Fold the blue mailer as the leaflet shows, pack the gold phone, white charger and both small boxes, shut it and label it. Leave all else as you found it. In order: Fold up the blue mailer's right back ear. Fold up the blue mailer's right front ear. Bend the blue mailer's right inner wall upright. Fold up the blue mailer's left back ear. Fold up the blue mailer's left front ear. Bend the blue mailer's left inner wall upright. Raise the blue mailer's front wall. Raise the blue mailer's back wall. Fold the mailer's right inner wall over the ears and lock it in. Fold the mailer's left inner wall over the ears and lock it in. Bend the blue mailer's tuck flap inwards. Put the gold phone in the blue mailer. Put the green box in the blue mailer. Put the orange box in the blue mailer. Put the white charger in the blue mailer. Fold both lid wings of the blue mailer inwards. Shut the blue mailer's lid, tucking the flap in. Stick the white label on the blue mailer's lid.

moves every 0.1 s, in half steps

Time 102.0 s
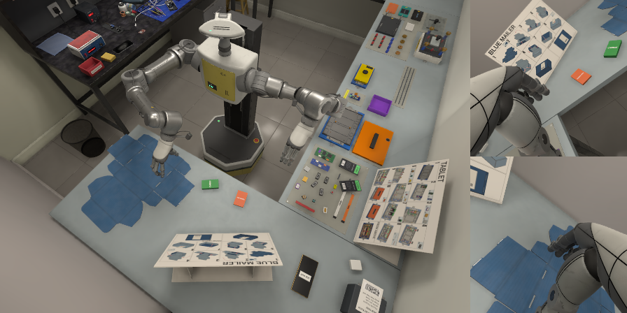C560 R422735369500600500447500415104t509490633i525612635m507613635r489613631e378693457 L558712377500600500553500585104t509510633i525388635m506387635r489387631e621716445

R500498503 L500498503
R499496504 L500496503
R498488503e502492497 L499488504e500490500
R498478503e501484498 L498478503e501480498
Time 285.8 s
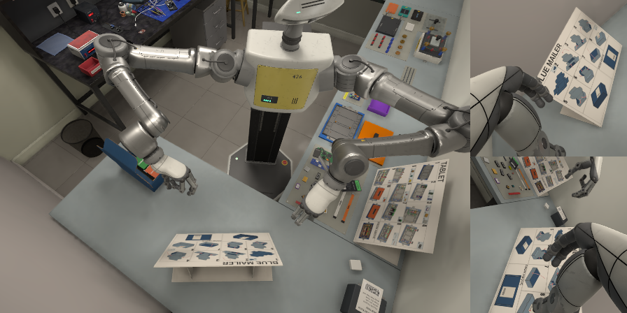C560 R451686321493594467597499478059t512513634i526588635m507589635r489543571e394626420 L558687305499600500563501578071t512492634i526405635m507405635r489457572e661627346

hold
hold
hold
hold
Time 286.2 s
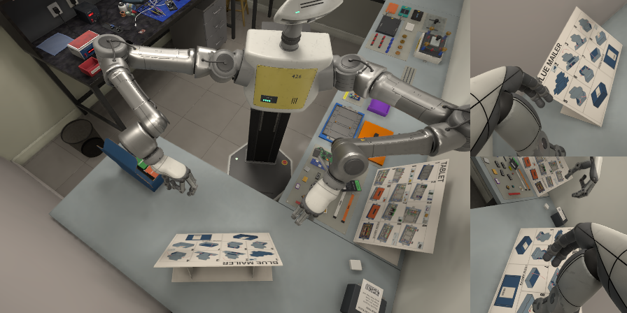C560 R451686321494594467597499478059t512513634i526588635m507589635r489543571e394626420 L557686305500600500563500578071t512492634i526405635m507405635r489457572e661627346

hold
L518514496500498500500
L535532487500496500500
L557552476500492500500
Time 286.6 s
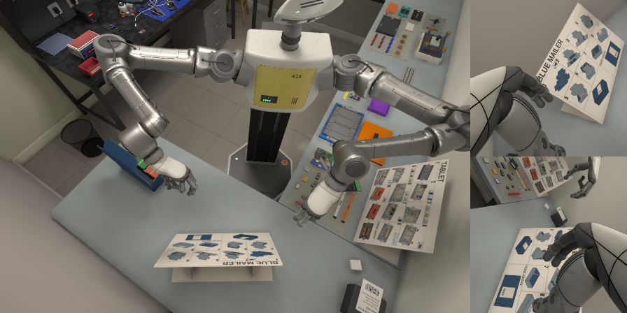C560 R451686321494594467597499478059t512513634i526588635m507589635r489543571e394626420 L560690304500600500562500578071t512492634i526405635m507405635r489457572e663629348

L571562467499490502500
L578572465500488500500
L578572465500486500500
L576570465500486500500
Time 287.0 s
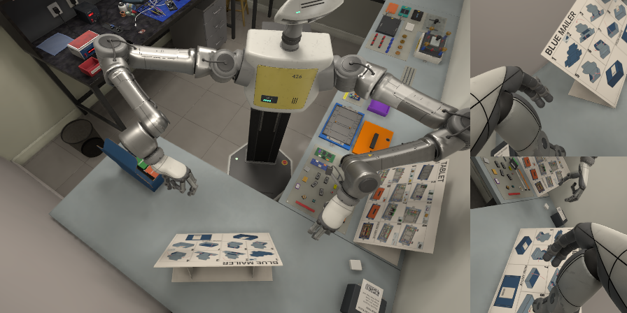C560 R451686321493594467597499478059t512513634i526588635m507589635r489543571e394626420 L575703296500600500555500583071t512492634i526405635m507405635r489457572e670637353

L577570464497486500500e527536524
L576572465497486500500e524532521
L577572464500484500500
L577570464500482500500
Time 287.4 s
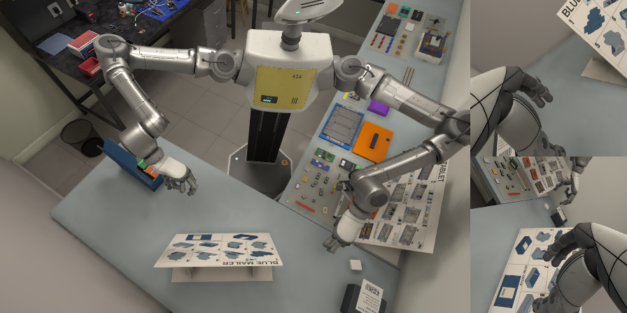C560 R451686321494594467597499478059t512513634i526588635m507589635r489543571e394626420 L590718288499600500546500589071t512492634i526405635m507405635r489457572e675644357

L575568462498482499500
L575570462498480499500
L575568462497480500500
L575568462497478500500
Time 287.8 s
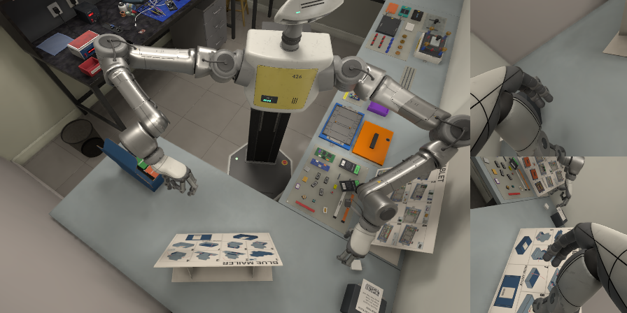C560 R451686321493594467597499478059t512513634i526588635m507589635r489543571e394626420 L606733280500600500534500594071t512492634i526405635m507405635r489457572e678652360

L575568462498476499500
L575570462500472500500
L574566461498470499500e490546497
L564558467497470500500e488540496
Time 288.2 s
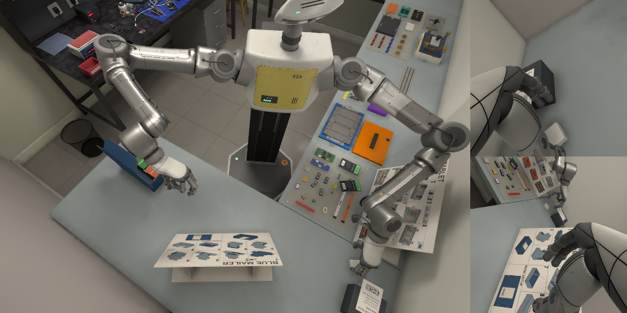C560 R451686321493594467597499478059t512513634i526588635m507589635r489543571e394626420 L621747272500600500516500599071t512492634i526405635m507405635r489457572e677661361

L551544474497476500500e488538496
L530524485498484499500e489524494
L512514494m500496500
Lm500497500
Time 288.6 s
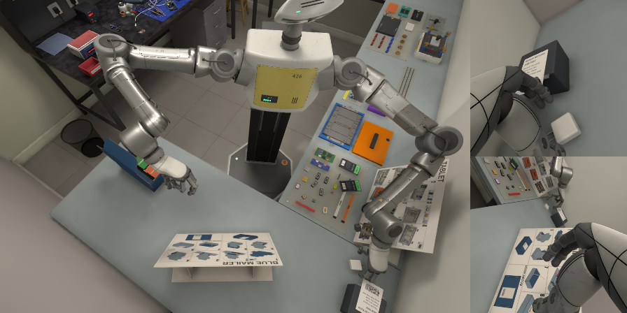C560 R451686322493594467597499478059t512513634i526588635m507589635r489543571e394626420 L628754269500600499504501600068t512492634i526408636m507408635r489457572e676666361

Lt500501500i499497500m500496500
L498498499499500502500t500498500i500501500m500500501
L498500506492500501500t500496500i500501500m500501500r500500499
L500504513486502502500t500491500i500503500m500503500r500500498
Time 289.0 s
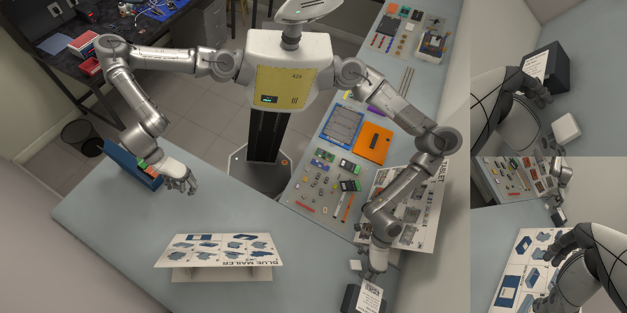C560 R451686321493594467597499478059t512513634i526588635m507589635r489543571e394626420 L628754269500600496504504600066t512491634i526409636m507408636r489456572e677667362

L499518514489502501500t500499500i500501500m500501500r500500499
L500530510t500501500r500500501
L498536503i500499500m500499500r500500501
L499534502
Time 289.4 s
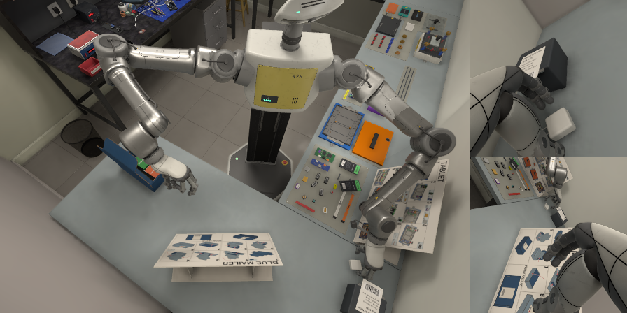C560 R451686321493594467597499478059t512513634i526588635m507589635r489543571e394626420 L628758270499600492505508600063t512489634i526410636m507410636r489457571e677674365

L499530502
L500522503
L500512503
hold
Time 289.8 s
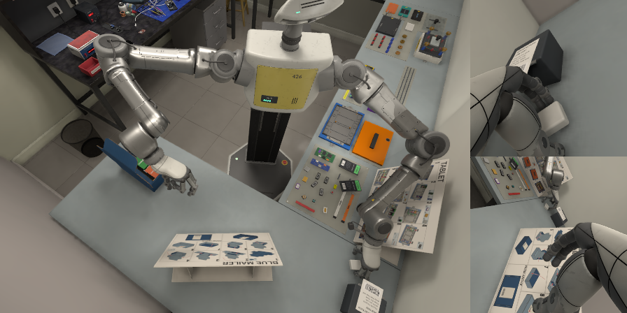C560 R451686321493594467597499478059t512513634i526588635m507589635r489543571e394626420 L628765270499600492505508600064t512489634i526409636m507409635r489457571e676677365

hold
hold
Lt500498500i500501500m500502500
L502498501t501495500i500504500m500505500
Lm500505500
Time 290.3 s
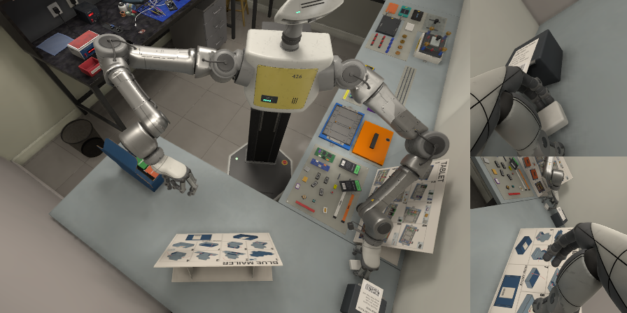C560 R451686321493594467597499478059t512513634i526588635m507589635r489543571e394626420 L628765270499600492505508600058t513486634i526411636m507412635r489457571e676678365

Lt501495500i500505500m500505500
Lt501496500i500505500m500505500
Lt501496500i500505500m500505500
Lt501497500i500506500m500505500
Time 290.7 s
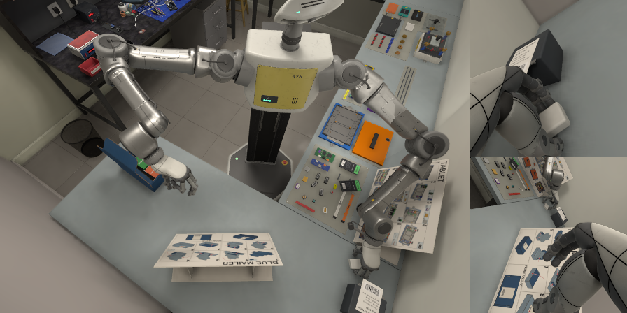C560 R451686321493594467597499478059t512513634i526588635m507589635r489543571e394626420 L628765270499600492505508600047t513481634i526417636m507418635r489457571e676678365

Lt501496501i500506500m500505500
Li500506500m500505500
Lt501496500i500506500m500505500
Lt501495500i500506500m500505500
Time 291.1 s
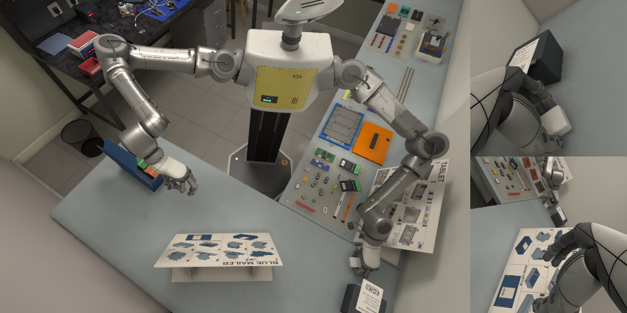C560 R451686321493594467597499478059t512513634i526588635m507589635r489543571e394626420 L628764270499600492505508600038t514478634i526424636m507424636r489457571e676678365

Lt500499500i500501500m500505500
Lt501494499i499503499m500502499
Lt501488497i499505498m500504498r500500497
Lt502483496i499508498m500506497
Lt501484497r500500497
L499496502t501485497m500507498r500500497
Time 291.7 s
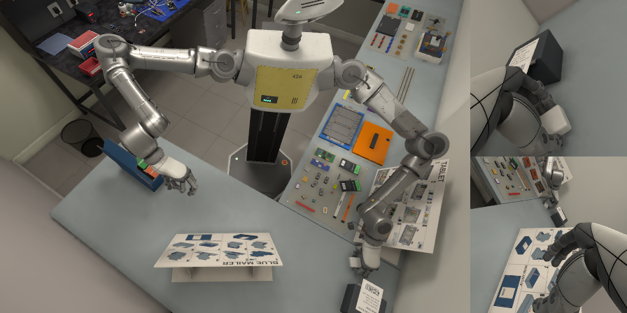C560 R451686321493594467597499478059t512513634i526588635m507589635r489543571e394626420 L628765270499600492505508600035t514477634i526425635m507425635r489456568e676678365

L499484502t501485497r500500497
L498468503t501485497r500500497
L498452506t501485497r500499497
L495446506t501485497r500499497e509460495
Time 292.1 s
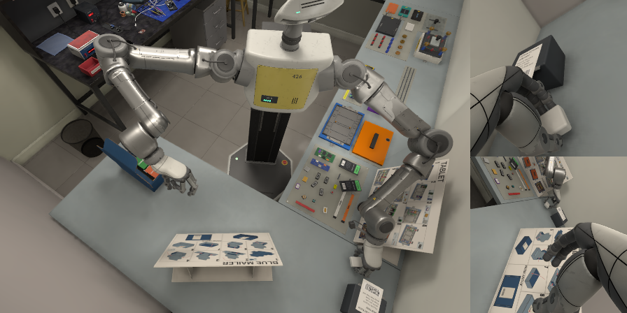C560 R451686321493594467597499478059t512513634i526588635m507589635r489543571e394626420 L628759270499600492505508600035t514477634i526425635m507425635r489456564e677674366

L496460505t501485497r500499497
Lt501485497
Lt501485497r500499498
L500498500t501485497
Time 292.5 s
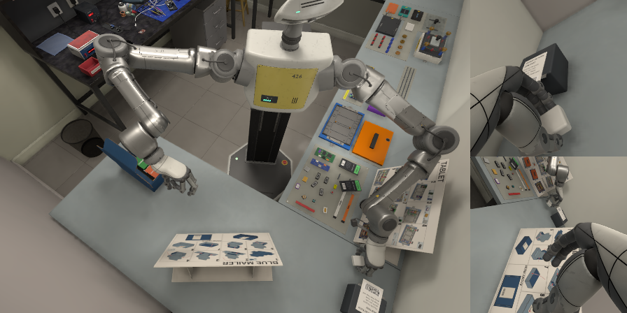C560 R451686321493594467597499478059t512513634i526588635m507589635r489543571e394626420 L627755271499600492505508600035t514477634i526425635m507425635r489455561e678670365

L498494503t501485497r500498499
L481482511t501485497
L463466522t501485497
L441450533t501485497
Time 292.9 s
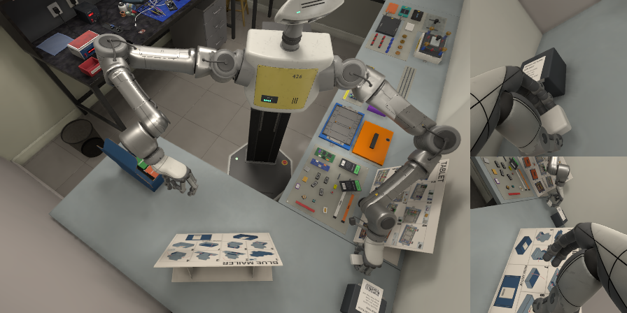C560 R451686321493594467597499478059t512513634i526588635m507589635r489543571e394626420 L624751272499600492505509600035t514477634i526425635m507425635r489453560e679669365

L428444540t501485497
L417444544t501485497e491484483
L413448546t501485497e484490478
L412454551t501485497e478496473
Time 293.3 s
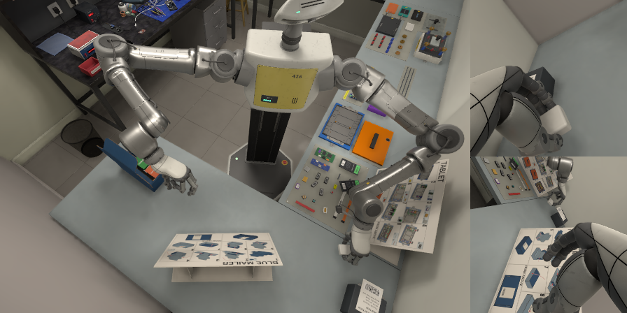C560 R451686321493594467597499478059t512513634i526588635m507589635r489543571e394626420 L608741281499600491505509599035t514477634i526425635m507425635r489453560e677666363

L411460552t501485497e473502469
L410464554t501485497e467506464
L410466554t501485497
L410466554t501485497
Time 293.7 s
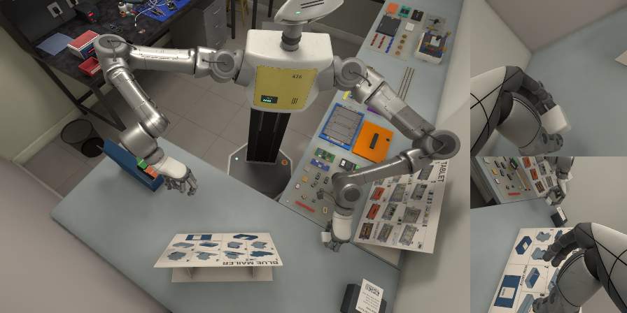C560 R451686321493594467597499478059t512513634i526588635m507589635r489543571e394626420 L589733291499600491505509600035t514477634i526425635m507425635r489453560e672667357

L412466553t501485497
L422468548t501485497e451508459
L438472540t501485497
L464482523t501485497
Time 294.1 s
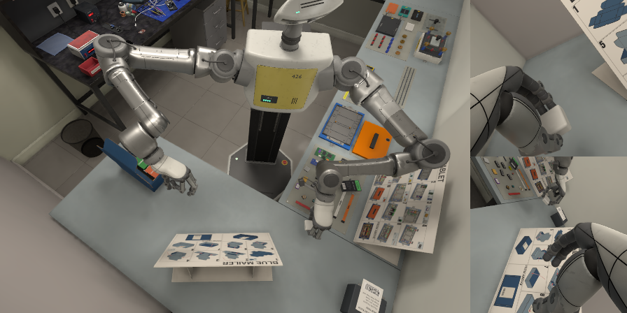C560 R451686321493594467597499478059t512513634i526588635m507589635r489543571e394626420 L573727301499600491505509599035t514477634i526425635m507425635r489453560e662670349

Lt501485497
Lt501485497
Lt501485497
Lt501485497
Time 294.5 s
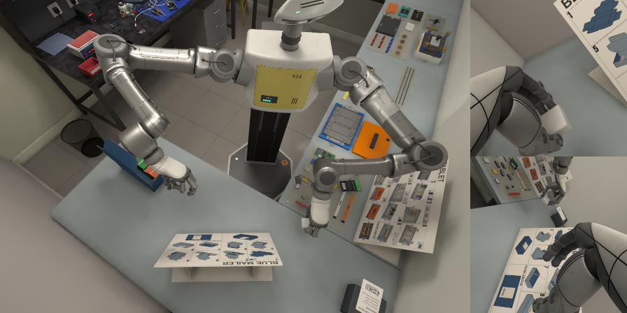C560 R451686321493594467597499478059t512513634i526588635m507589635r489543571e394626420 L572726301499600492505508600035t514477634i526425635m507425635r489453560e661670348

Lt501485497
L503498502t501485497
Lt501485497
Lt501485497
Lt501485497
Lt501485497
Lt501485497
Lt501485497 B499498498
Lt501485497 B497491493
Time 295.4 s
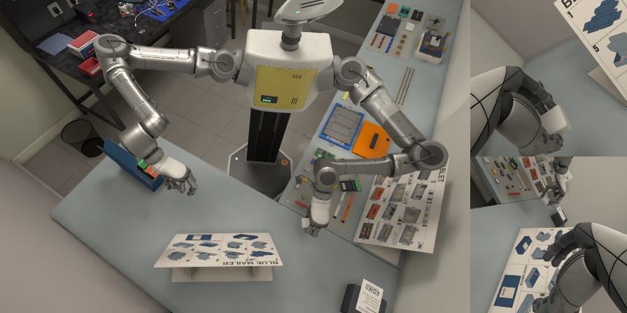C560 R451686321493594467597499478059t512513634i526588635m507589635r489543571e393626420 L572726301499600492505508600035t514477634i526425635m507425635r489453560e661670348

Lt501485497 B494482485
Lt501485497 B491471477
Lt501485497 B487462469
Lt501485497 B483453462
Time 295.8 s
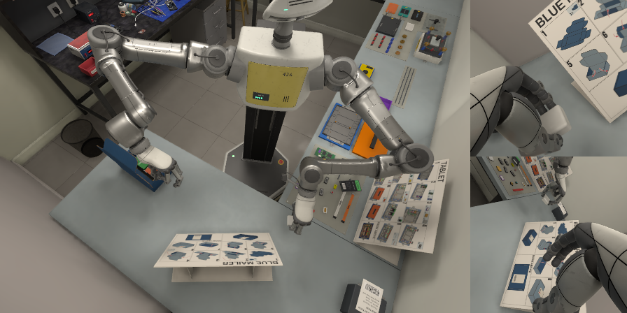C560 R434686332491594468596500472059t512513634i526588635m507589635r489543571e382626434 L553726304498600492511508599035t514477634i526425635m507425635r489453560e645670346

Lt500485497 B480446456
Lt500485497 B478440451
Lt500485497 B477437448
L502498501t500485497 B476434444
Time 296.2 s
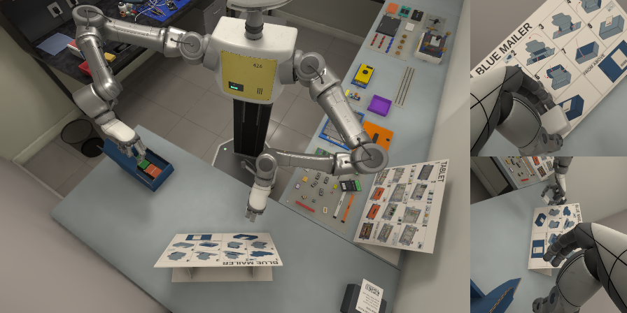C560 R401686355488594469592499461059t512513634i526588635m507589635r489543571e359626467 L517726314498600492522508597035t514477634i526425635m507425635r489453560e608670345

Lt500485497 B475432443
Lt500485497 B475433444
Lt500485497 B475435446
Lt500485497 B477438448
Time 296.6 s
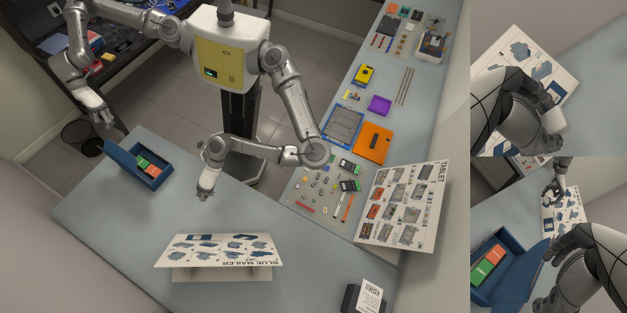C560 R357686398483594471584499445059t512513634i526588635m507589635r489543571e338626510 L463726337497600493539508592035t514477634i526425635m507425635r489453560e564670350

Lt500485497 B479443452
Lt500485497 B482448457
Lt500485497 B484456464
Lt500485497 B488465471
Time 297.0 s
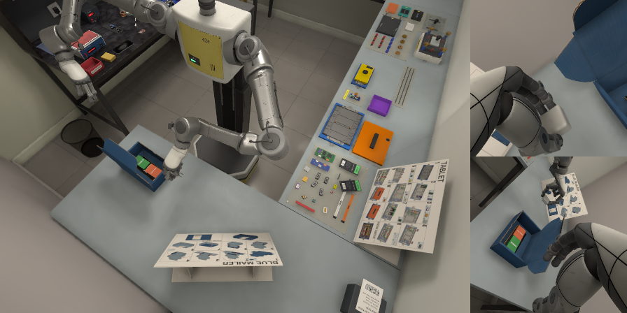C560 R334686428480594473577499436059t512513634i526588635m507589635r489543571e326626545 L433726356496600493549508587035t514477634i526425635m507425635r489453560e531670358

Lt500485497 B491475479
Lt500485497 B495485487
Lt500485497
Lt500485497
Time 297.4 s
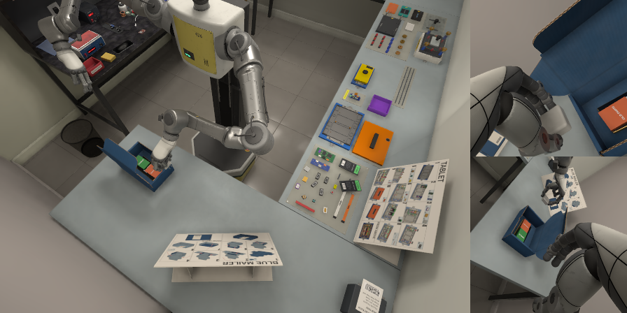C560 R324686444478594474573499432059t512513634i526588635m507589635r489543571e324626557 L419726366495600493554508584035t514477634i526425635m507425635r489453560e521670362

Lt500485497
Lt500485497
Lt500485497
Lt500485497
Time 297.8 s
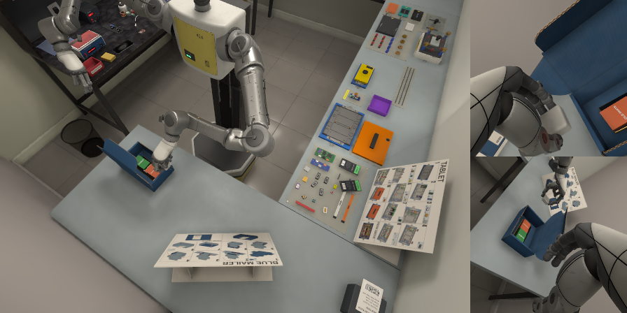C560 R325686443478594475573499432059t512513634i526588635m507589635r489543571e324626557 L420726365495600493554508584035t514477634i526425635m507425635r489453560e520670362

Lt500485497
Lt500485497
Lt500485497m499507497
Lt500485497
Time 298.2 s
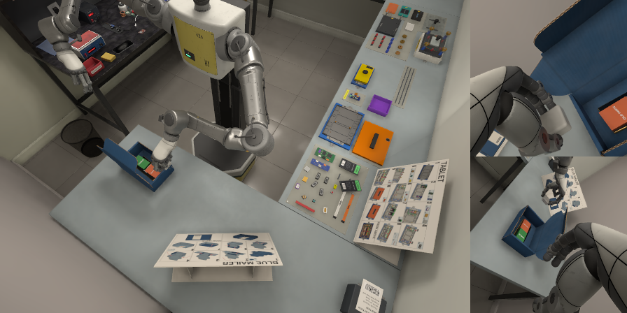C560 R324686443478594475573499432059t512513634i526588635m507589635r489543571e324626557 L419726366495600493554508584035t514477634i526425635m507425635r489453560e520670362

L502498501t500485497
L481510511t500485497m500507498
L454528520t500485497
L432542528500502500500t500485497
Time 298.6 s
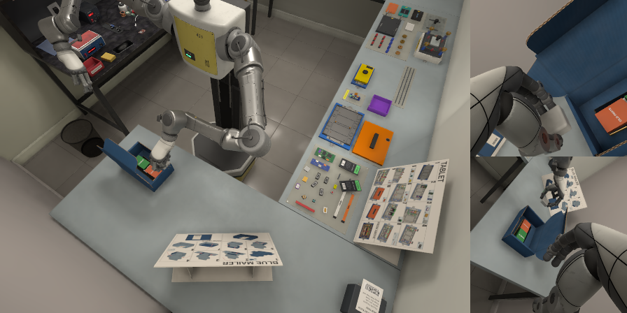C560 R325686443478594475573499432059t512513634i526588635m507589635r489543571e324626557 L415729367495600493554508584035t514477634i526425635m507425635r489453560e515673362

L421548532t500485497e412544512
L417550534499502502500t500485497i500507499e408542517
L420550534497502500500t500485497e410542521
L440562522t500485497e435546525
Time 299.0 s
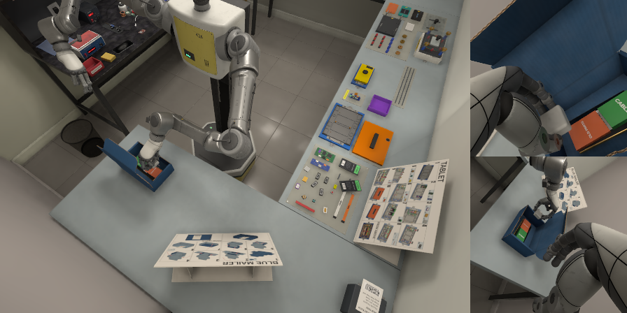C560 R324686443478594475573499432059t512513634i526588635m507589635r489543571e324626557 L398739374496600493555508583035t514477634i526425636m507425635r489453560e497682365

L466578504t500485497m499507498e466546524
L489580494t500485497e488542521
L499568494t500485497e499536517
L504548498t500485497e500526513
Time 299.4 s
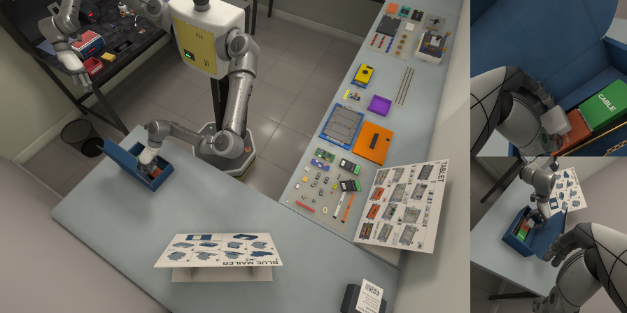C560 R324686443478594475573499432059t512513634i526588635m507589635r489543571e324626557 L393753374496600493555508583035t514477634i526425636m506425635r489453560e493690370

L503532500t500485497
L503516502t500485497
Lt500485497
L503498500t500485497
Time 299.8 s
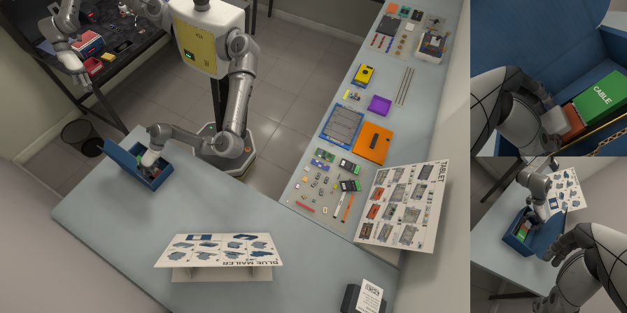C560 R324686443478594475573499432059t512513634i526588635m507589635r489543571e324626557 L393759374496600493555509583035t514477634i526425636m506425635r489453560e493693371

Lt500485497
Lt500485497
Lt500485497
R505502494499494502500t500503500i500497500m500497500 Lt500490499i499505499m500504499
R512516471495480503500i500499500m500499500 Lt500498500i500501500m500501500
R520532445491462505500t500507500i499497500m500497500r500500498 Lt500501500i500499500m500499500
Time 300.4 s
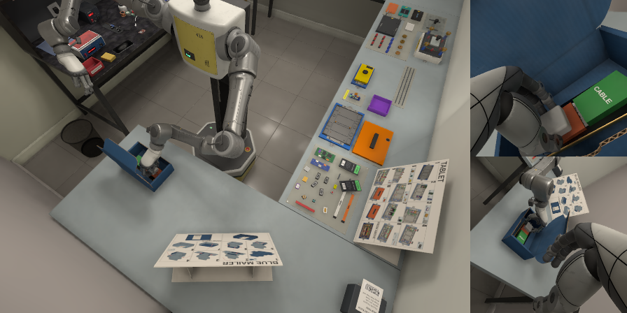C560 R326688440479593471579499439055t513515634i526587635m507587635r489543571e322628555 L393759374495600492555509583037t514478634i526425636m506425635r489453560e493693371

R525546423488448509500t500501500i500498500r500500501
R526550411487442507500t500502500i500498500r500500501 L503490500i500499500m500499500
R529552408485438506500t500499500m500499500 L503458502t500501500i500499500m500499500
R529552408482438504500 L508424506500502500500t500503500i500496500m500496500e503462480
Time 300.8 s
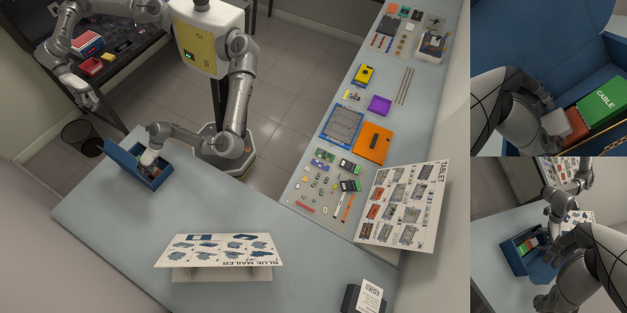C560 R331699421491589455597498477051t513517634i526585635m507585635r489543572e315644536 L393754374495600493555509583040t514479634i526423636m506423635r489453560e493691370

R527554410482438504500e493582375 L513402513498508499500t499507500i500491500m500492500r500502504e507444472
R526552409480438502500e505578367 L517392514497518498500t499504500r500503507e515430468
R526550406482438501500e517572358 L522390514495536493500t500501500i499496500r500503507e524414466
R526550409483440499500e530566351 L526390513493550489500r500501506
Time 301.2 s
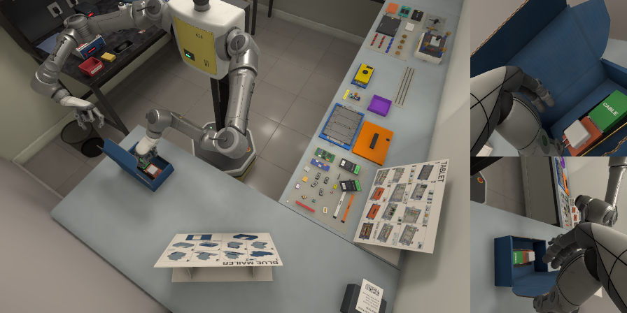C560 R336710401514582445598498521051t513517634i526585635m507585635r489543572e316660510 L397733377496599490569510572052t513484634i526415636m506416635r489456568e496678364

R523546416486448499500e538548360 L526390505490558487500r500500504
R518534435488460499500 L524388498489562489500r500500503
R512518466493478499500 L521388493487562490500
L517388485486562492500
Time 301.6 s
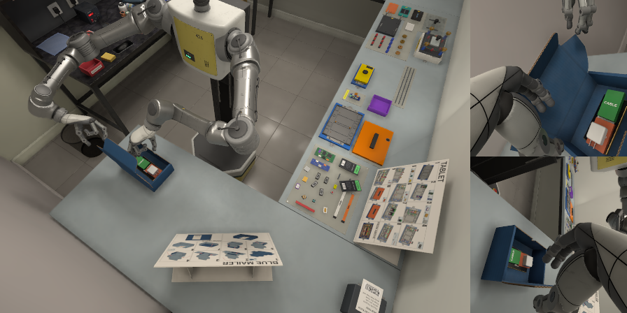C560 R340717390530578445589498545051t513517634i526585635m507585635r489543572e322668488 L401711375498598482593508536051t513483634i526415636m506415635r489456571e506656358

L513392480485562493500
L511402470487564495500
L508416463485564496500e543400510
L509430456486562499500e540410514
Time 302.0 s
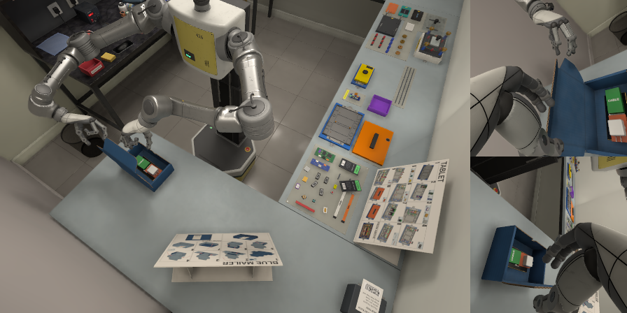C560 R340716390529578444590499544051t513517634i526585635m507585635r489543572e322667488 L402693369492596473599506492051t513483634i525415636m506415635r489456571e516635359

L510446455486562502500e530422516
L510462457485558503500
L509476466486548505500
L508490473490536503500
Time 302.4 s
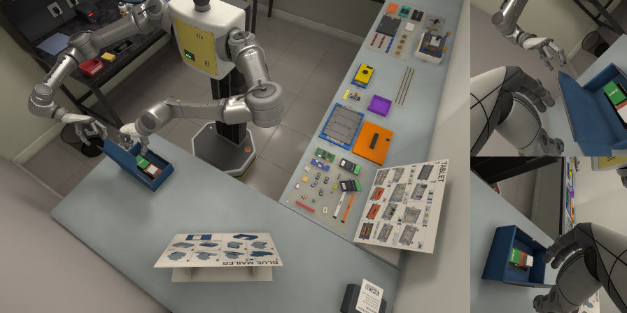C560 R340716390529578444590499544051t513517634i526585635m507585635r489543572e322667488 L403686360479593469589506455051t513483634i525415636m506415635r489456571e522622362

L507496478493532502500
L507500478493530502500
L509504479492530504500
L509510482493530505500
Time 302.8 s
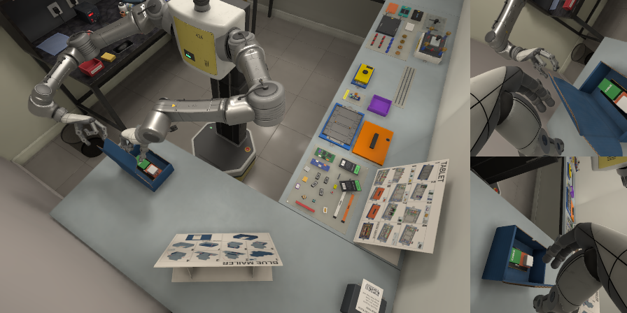C560 R340716390529578444590499544051t513517634i526585635m507585635r489543572e322667488 L404686356470591470577505437051t513483634i525415636m506415635r489456571e523621362

L509512482493532505500
L512518479492536504500
L515532471489546507500
L519548466491556511500e487580487
